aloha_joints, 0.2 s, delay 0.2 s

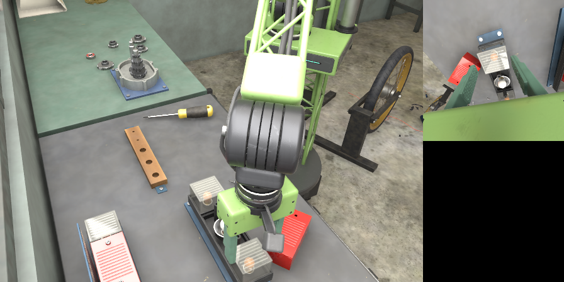R joints -15 56 60 0 63 -37, 1055 270 1031, 0 0 -100, 79 -61 0, 69. Torso joints 706. Base. Camera 1406 380 1566, -68 -36 -64, -47 88 0
[-0.265, 0.976, 1.055, -0.004, 1.107, -0.642, 0.66, 0.706, 0.000, 0.000, 0.000]

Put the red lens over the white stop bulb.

[-0.290, 0.904, 1.209, 0.004, 1.025, -0.198, 0.71, 0.706, 0.000, 0.000, 0.000]
